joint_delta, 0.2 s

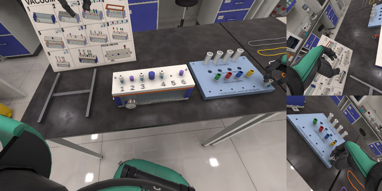R joints 98 71 -93 90 107 -51 -31, 568 -331 871, -1 -1 -100, 74 68 -1, 5, tips 16 36 124, 24 57 125, 6 56 125, -10 40 63, -21 40 57. L joints 138 80 -103 104 99 -75 5, 507 351 1087, 0 0 -100, -94 34 0, 36, tips 15 -21 124, 24 -72 125, 7 -73 125, -10 -40 66, -22 -39 59. Torso joints 196. Base. Head 17 46. Camera 154 24 1230, 52 21 -83, 29 -96 -5

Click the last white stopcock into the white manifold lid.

R512503509507496482512495t501511496i499494498m500494498r500500498l500500498 L500500500500500500500499t500500500i500500500m500500500r500500500l500500500
